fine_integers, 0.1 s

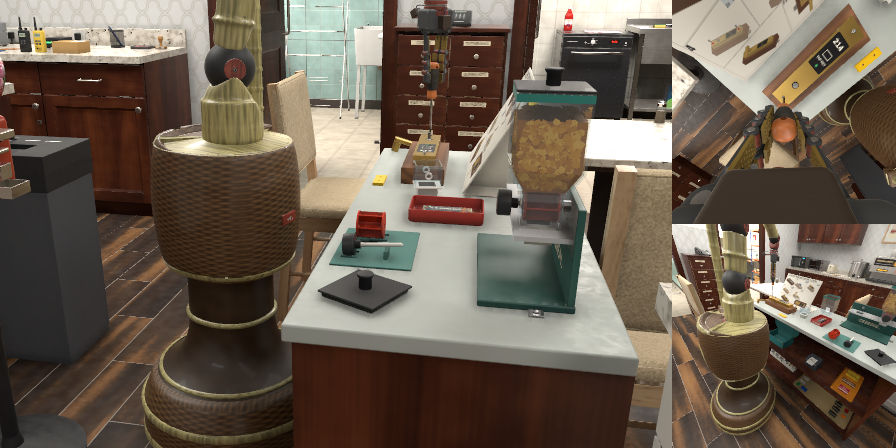R 415 434 1005, 0 0 -100, -40 -92 0, 31. Base. Camera 1109 -1416 1241, -45 83 -33, 88 48 0
41486,43447,100491,30741,-6471,19,3071,0,0,0

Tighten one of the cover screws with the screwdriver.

41531,43418,100514,31382,1294,3,0,2,-1,1
